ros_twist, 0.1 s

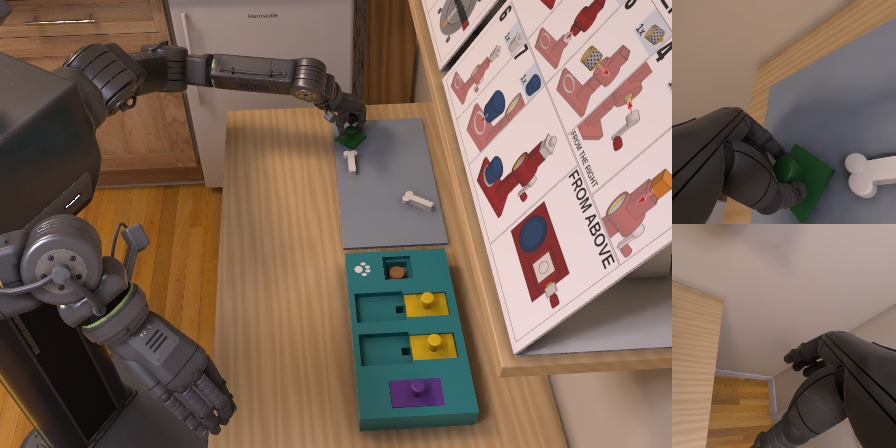R 544 -164 414, 0 0 -100, 100 0 0, 81, tips 13 -10 103, 18 89 104, 3 90 105, -11 90 102, -24 88 86. L 300 656 31, 0 0 -100, -50 -87 0, 9, tips 13 -23 104, 13 -53 105, 5 -36 63, -8 -34 56, -18 -33 51. Base. Camera 857 -400 1093, -32 57 -76, 87 49 0

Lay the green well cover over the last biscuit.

right_twist: {linear: {x: 0.000, y: 0.000, z: 0.000}, angular: {x: 0.00, y: 0.00, z: 0.00}}
right_gripper: {position: 0.081}
right_thumb: {thumb_x: 0.000, thumb_y: 0.000, thumb_z: 0.000}
right_index: {index_x: 0.000, index_y: 0.000, index_z: 0.000}
right_middle: {middle_x: 0.000, middle_y: 0.000, middle_z: 0.000}
right_ring: {ring_x: 0.000, ring_y: 0.000, ring_z: 0.000}
right_little: {little_x: 0.000, little_y: 0.000, little_z: 0.000}
left_twist: {linear: {x: 0.000, y: 0.000, z: 0.000}, angular: {x: 0.00, y: 0.00, z: 0.00}}
left_gripper: {position: 0.005}
left_thumb: {thumb_x: 0.000, thumb_y: 0.000, thumb_z: 0.000}
left_index: {index_x: 0.011, index_y: 0.042, index_z: -0.009}
left_middle: {middle_x: 0.000, middle_y: 0.000, middle_z: 0.000}
left_ring: {ring_x: 0.000, ring_y: 0.000, ring_z: -0.013}
left_little: {little_x: -0.002, little_y: 0.001, little_z: -0.013}
cmd_vel: {linear: {x: 0.000, y: 0.000}, angular: {z: 0.00}}
